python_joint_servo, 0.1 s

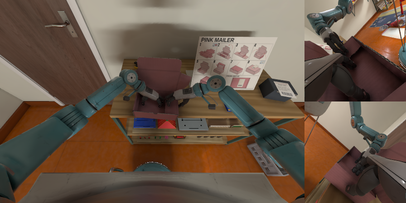R joints 39 36 -36 98 85 -68 -54, 464 -119 814, 3 23 -97, 10 97 23, 42, tips 15 18 124, 21 74 125, 4 76 126. L joints 55 14 -54 77 72 -73 -54, 490 3 776, 1 -1 -100, 10 100 -1, 84, tips 16 4 124, 21 -93 126, 4 -97 125. Torso joints 258. Base. Head 0 56. Camera 157 0 1300, 56 0 -83, 0 -100 0
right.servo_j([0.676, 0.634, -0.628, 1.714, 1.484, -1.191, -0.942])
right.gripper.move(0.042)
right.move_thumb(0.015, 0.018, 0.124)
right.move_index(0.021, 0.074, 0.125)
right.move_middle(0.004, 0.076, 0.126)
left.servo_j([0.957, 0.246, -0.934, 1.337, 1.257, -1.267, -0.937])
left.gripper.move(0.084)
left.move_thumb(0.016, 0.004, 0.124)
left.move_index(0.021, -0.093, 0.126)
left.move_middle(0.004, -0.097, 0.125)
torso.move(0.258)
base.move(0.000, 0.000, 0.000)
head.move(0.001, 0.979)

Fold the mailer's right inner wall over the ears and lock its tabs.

right.servo_j([0.729, 0.618, -0.693, 1.711, 1.385, -1.235, -0.859])
right.gripper.move(0.034)
right.move_thumb(0.015, 0.024, 0.123)
right.move_index(0.021, 0.070, 0.124)
right.move_middle(0.004, 0.074, 0.124)
left.servo_j([0.949, 0.240, -0.942, 1.310, 1.252, -1.261, -0.952])
left.gripper.move(0.069)
left.move_thumb(0.016, -0.003, 0.124)
left.move_index(0.021, -0.092, 0.126)
left.move_middle(0.004, -0.095, 0.126)
head.move(0.002, 0.977)
